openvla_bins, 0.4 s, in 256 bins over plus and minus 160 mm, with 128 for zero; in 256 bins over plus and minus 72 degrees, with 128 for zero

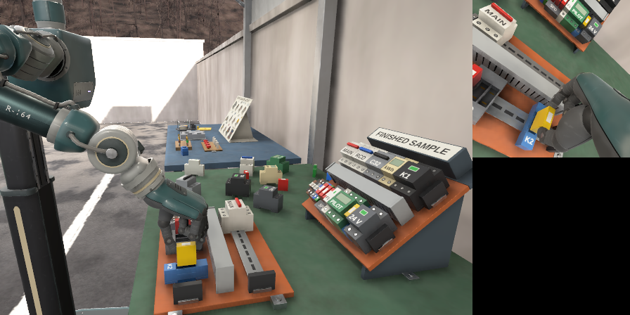R -93 163 543, 0 96 27, 98 -6 21, 19, tips 15 22 124, 15 67 126, 7 45 63, -11 42 56, -22 42 51. Base. Camera 390, 0 -96 -27

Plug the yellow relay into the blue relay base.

126 135 130 129 127 128 10 128 128 128 128 128 128 128 128 128 128 128 128 128 128 128 128 128 128
